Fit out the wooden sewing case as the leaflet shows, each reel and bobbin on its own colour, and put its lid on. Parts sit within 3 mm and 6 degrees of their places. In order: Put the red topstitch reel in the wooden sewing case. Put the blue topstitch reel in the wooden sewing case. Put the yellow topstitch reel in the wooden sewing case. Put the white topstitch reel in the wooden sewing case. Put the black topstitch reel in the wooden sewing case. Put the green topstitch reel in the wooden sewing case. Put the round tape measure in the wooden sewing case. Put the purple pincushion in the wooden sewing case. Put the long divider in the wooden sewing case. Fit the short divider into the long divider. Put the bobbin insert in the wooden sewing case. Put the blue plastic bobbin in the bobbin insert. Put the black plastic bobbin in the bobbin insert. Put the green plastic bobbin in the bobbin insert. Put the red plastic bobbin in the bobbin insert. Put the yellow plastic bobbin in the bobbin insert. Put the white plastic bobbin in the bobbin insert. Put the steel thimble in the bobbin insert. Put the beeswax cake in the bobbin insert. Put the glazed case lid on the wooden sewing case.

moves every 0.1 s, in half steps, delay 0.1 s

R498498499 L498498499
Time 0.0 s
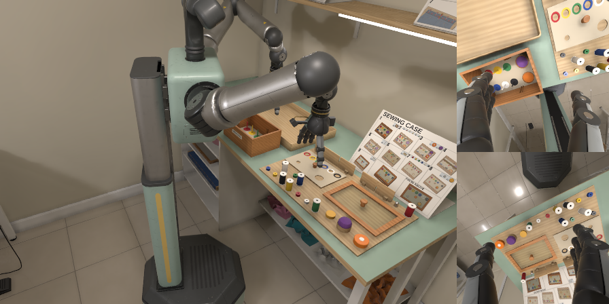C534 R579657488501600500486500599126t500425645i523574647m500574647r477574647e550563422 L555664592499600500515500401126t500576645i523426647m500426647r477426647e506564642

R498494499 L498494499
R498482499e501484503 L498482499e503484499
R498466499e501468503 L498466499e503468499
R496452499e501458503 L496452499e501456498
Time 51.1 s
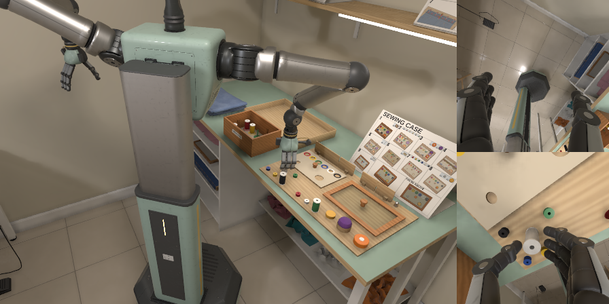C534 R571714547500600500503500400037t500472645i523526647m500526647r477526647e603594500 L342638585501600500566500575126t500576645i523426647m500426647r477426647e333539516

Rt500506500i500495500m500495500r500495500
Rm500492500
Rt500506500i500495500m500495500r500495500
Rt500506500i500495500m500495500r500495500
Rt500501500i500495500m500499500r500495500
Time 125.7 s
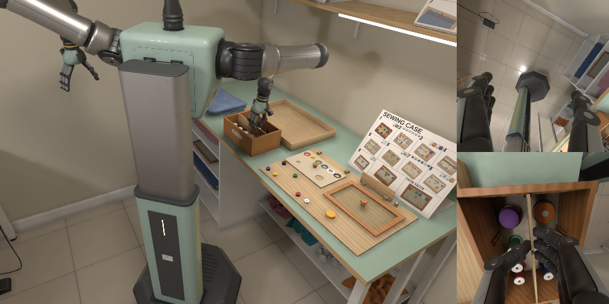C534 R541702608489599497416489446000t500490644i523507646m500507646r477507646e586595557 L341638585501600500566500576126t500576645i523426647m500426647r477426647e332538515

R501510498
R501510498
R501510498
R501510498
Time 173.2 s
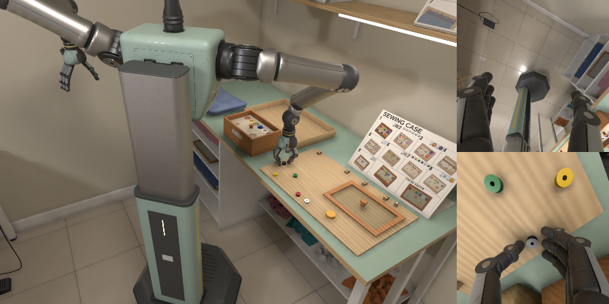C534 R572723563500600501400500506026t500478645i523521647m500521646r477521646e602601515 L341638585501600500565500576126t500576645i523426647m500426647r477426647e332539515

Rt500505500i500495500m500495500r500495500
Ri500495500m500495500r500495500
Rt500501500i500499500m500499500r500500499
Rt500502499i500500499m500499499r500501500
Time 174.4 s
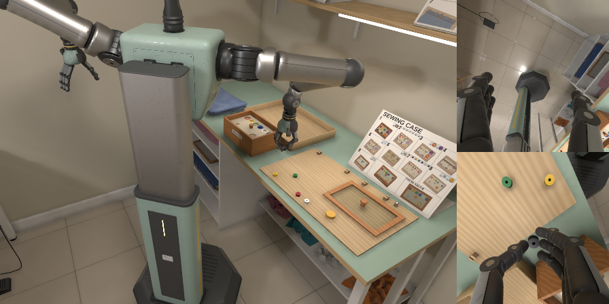C534 R570701568500600502400500503017t500484645i523513646m500518647r477514646e603594510 L341638584501600500565500576126t500576645i523426647m500426647r477426647e332539515

R470460579499494497500e489490586
R465478592499492497500
R463492597499492497500
R464500589499496497500
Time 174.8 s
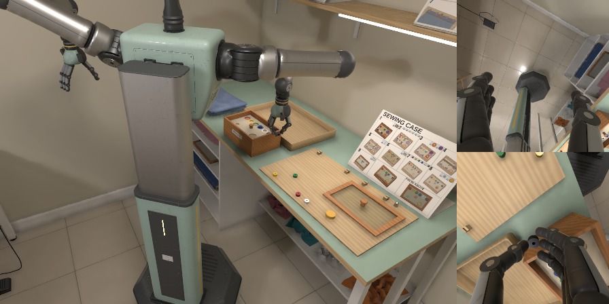C534 R565693584502600501400502498017t500484645i523513646m500518647r477514646e601593527 L341638585501600500565500576126t500576645i523426647m500426647r477426647e332539515

R467500582
R478506554
R488512527
R496508509
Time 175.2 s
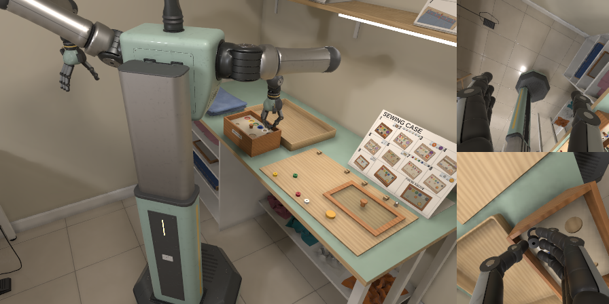C534 R557695601503600500400503496017t500484645i523513646m500518647r477514646e594594545 L341638585501600499566500576126t500576645i523426647m500426647r477426647e332539515

hold
hold
hold
hold
hold
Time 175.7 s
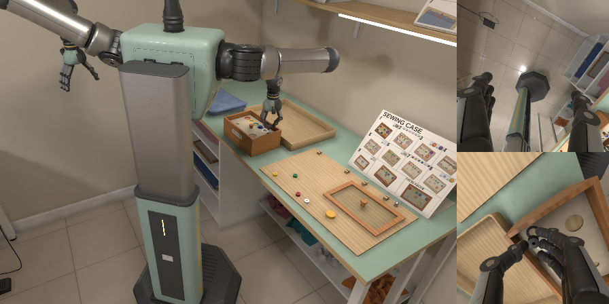C534 R557695602503600500400503496017t500484645i523513646m500518647r477514646e593595546 L341638585501600500565500576126t500576645i523426647m500426647r477426647e332539515

hold
R501498496
hold
R501500496
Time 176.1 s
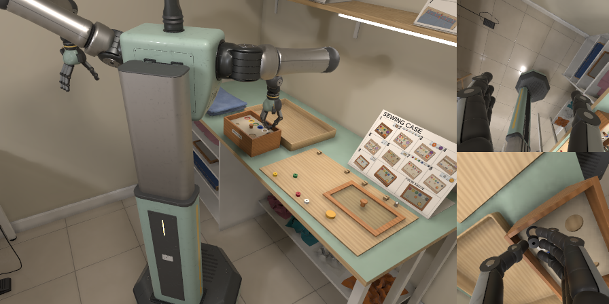C534 R557695602503600500400503496017t500484645i523513646m500518647r477514646e593595546 L341638585501600500565500576126t500576645i523426647m500426647r477426647e332539515

hold
hold
R501506498
R501516498
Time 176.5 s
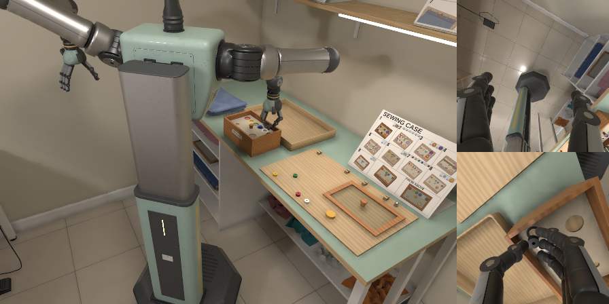C534 R557695602503600501400503496017t500484645i523513646m500518647r477514646e593595546 L341638585501600500565500576126t500576645i523426647m500426647r477426647e332539515

R500526500
R500528500503500499500t500502500m500494498e495506509
R499524497e495504509
R498516499e496508505
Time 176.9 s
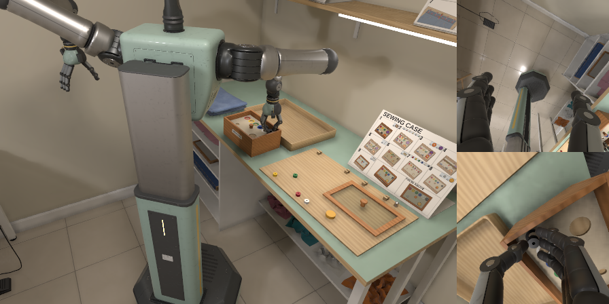C534 R557701602503600501400504496017t500483645i523513646m500518647r477514646e592597547 L341638585501600500566500576126t500576645i523426647m500426647r477426647e332539515

R501510498
R501508498
R503506499
R502504501
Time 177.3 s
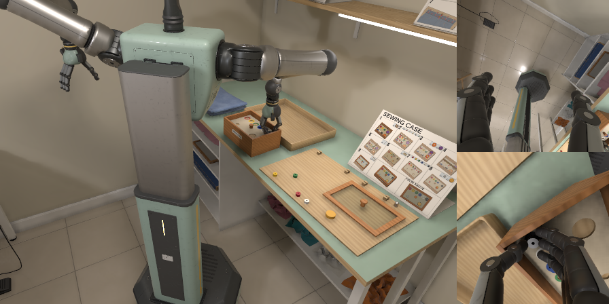C534 R557704602503600501400503497017t500483645i523513646m500517647r477514646e592598548 L341638585501600500565500576126t500576645i523426647m500426647r477426647e332539515

R500502500
R498502499m500497499
Rt500501500m500499500
R498500499t500499500m500501500
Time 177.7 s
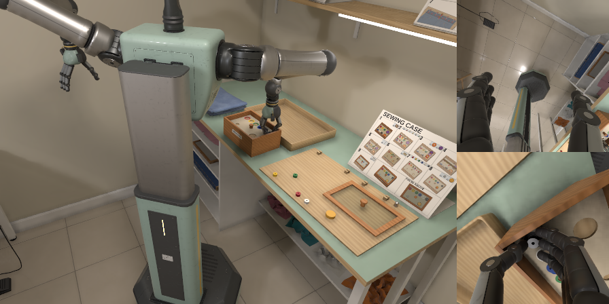C534 R557705603503600501400503496017t500483645i523513646m500517647r477514646e592599548 L341638585501600500565500576126t500576645i523426647m500426647r477426647e332539515

Ri500501500r500501500
Rt500499500i500502500m500501500r500502500
Rt500499500m500502500
Rt500496500i500504500m500504500r500504500
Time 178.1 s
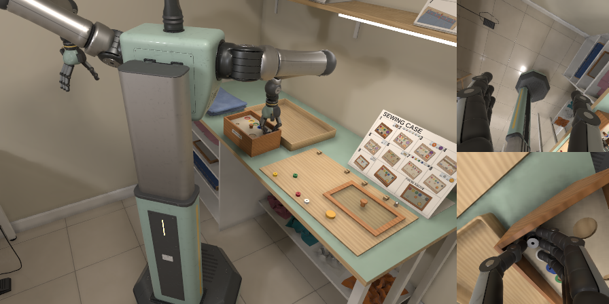C534 R557705603503600501400503497019t500481646i523514646m500518647r477514646e592599548 L341638585501600500565500576126t500576645i523426647m500426647r477426647e332539515

Rm500505500
Rt500497500m500505500
hold
hold
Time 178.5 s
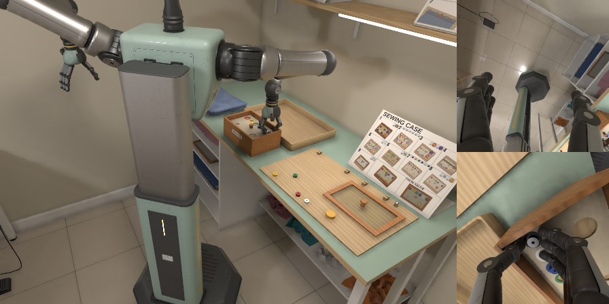C534 R557705603503600501400503497027t500478646i523518646m500522646r477518646e592599548 L341638585501600500566500576126t500576645i523426647m500426647r477426647e332539515

hold
R501480498
R501462496m500501501
R504454489t500500499i500501500m500498500
R509458476t500499499i500503500m500499500r500503500
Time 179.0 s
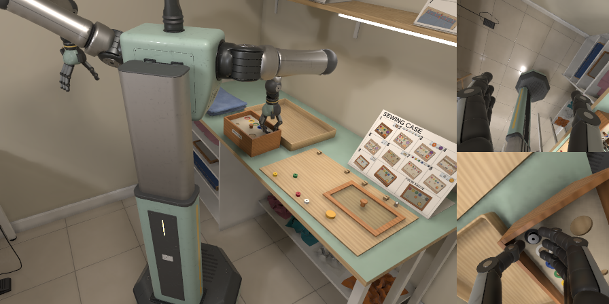C534 R557701603503600502400503497028t500478646i523518646m500523647r477518646e592597547 L341638585501600499566500576126t500576645i523426647m500426647r477426647e332539515

R518466451499502502500t500498499i500504500r500504500
R528478425499506502500
R534486410499514502500
R536492405499518502500
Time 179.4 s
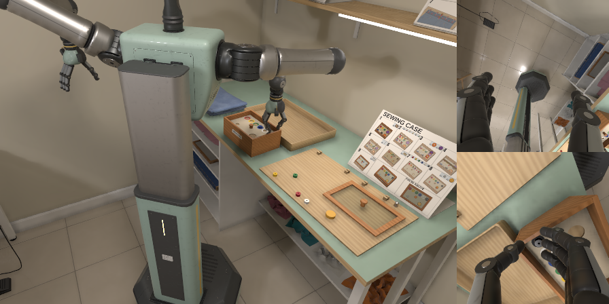C534 R561694593503600501400503499028t500477645i523521646m500522647r477521646e598594537 L341638585501600499566500576126t500576645i523426647m500426647r477426647e332539515

R536496405499520502500i500501500
R536498405499522502500
R536500405499524502500
R535504406499522502500
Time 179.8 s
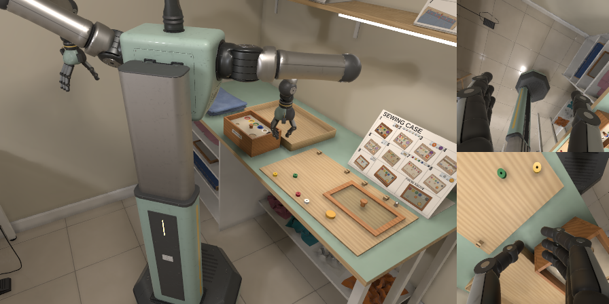C534 R569693572502600501401502514029t500476645i523522646m500522647r477522646e603592514 L341638585501600500565500576126t500576645i523426647m500426647r477426647e332539515

R534512404499522502500
R533522408501522503500
R532534416501520503500
R527544429501516503500
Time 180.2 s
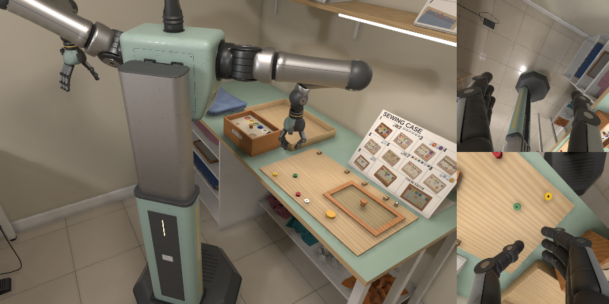C534 R576695554501600501404500529029t500476645i523522646m500522647r477522646e602590491 L341638585501600500565500576126t500576645i523426647m500426647r477426647e332539515

R520556448500510500500
R514562463500506500500
R508552479
R504538491
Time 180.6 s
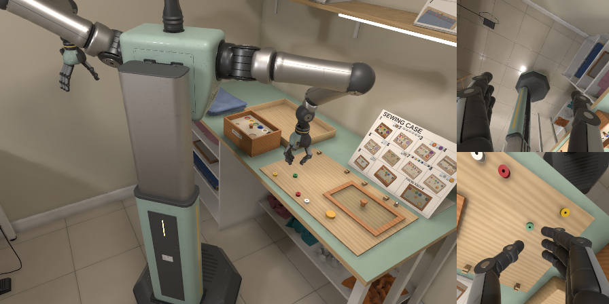C534 R581707540500600501408499539029t500476645i523522646m500522647r477522646e601589484 L341638584501600500565500576126t500576645i523426647m500426647r477426647e332539515

R499518497
R499504497
hold
hold
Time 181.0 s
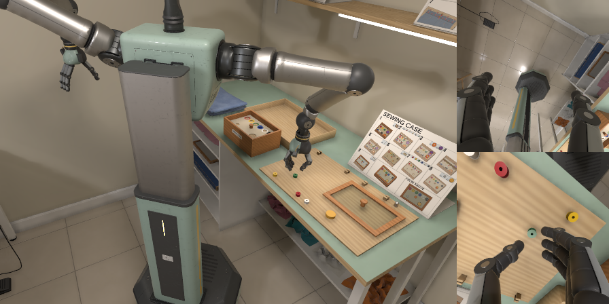C534 R582713539499600501408499539029t500476645i523522646m500522647r477522646e601590486 L341638585501600500566500576126t500576645i523426647m500426647r477426647e332539515

R500512500
R500526500
R500536500
R500536500501500498500
